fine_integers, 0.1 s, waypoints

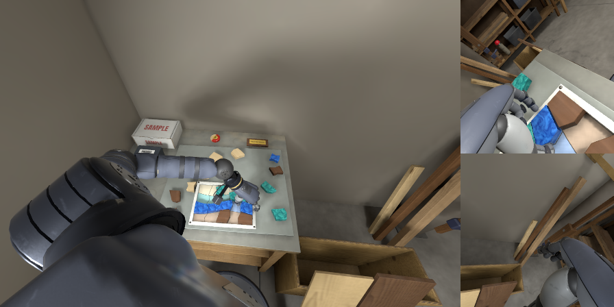R 487 -363 438, 0 0 -100, 100 0 0, 96, tips 15 -12 123, 21 106 124, 4 106 125, -13 107 122, -28 104 102. L 384 190 39, 0 0 -100, -34 94 0, 39, tips 15 -9 125, 15 -83 125, 7 -45 63, -10 -43 56, -22 -42 51. Head 40 50. Camera 109 49 735, 49 41 -77, 64 -77 0
48743,-36300,43788,-22210,-22214,0,9600,1493,-1203,12307,2111,10564,12424,394,10632,12533,-1255,10667,12163,-2816,10435,10223,38369,19049,3913,5488,-30907,35,3906,1530,-946,12457,1485,-8252,12545,665,-4451,6331,-1003,-4339,5566,-2203,-4196,5111,6989,8726

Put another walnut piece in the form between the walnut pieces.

48771,-36267,43809,-22208,-22214,-2,9600,1492,-1200,12307,2112,10562,12425,393,10631,12533,-1256,10666,12164,-2816,10434,10224,39298,19045,5703,5534,-30928,-45,4102,1521,-762,12457,1485,-8554,12546,665,-4251,7031,-1003,-4139,6166,-2103,-3996,5611,6915,8726
